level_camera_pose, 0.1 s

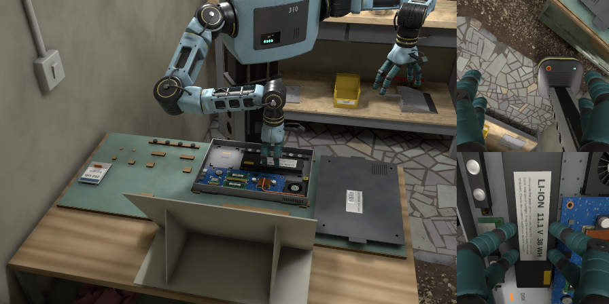R 109 864 1105, 0 100 0, -22 0 -97, 36, tips 18 -26 131, 19 26 131, -19 26 131, -19 -26 131. L 509 706 1264, 0 100 0, -93 0 -36, 112, tips 19 66 131, 19 -66 131, -19 -66 131, -19 66 131. Base. Camera 925, -2 60 80, 100 3 0
R527716526500600500478500403036t500500500i500500500m500500500r500500500 L627677566500600500407500464112t500500500i500500500m500500500r500500500 B500500500

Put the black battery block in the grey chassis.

R527716526500600500478500403021t500510497i500485495m500485496r500515496
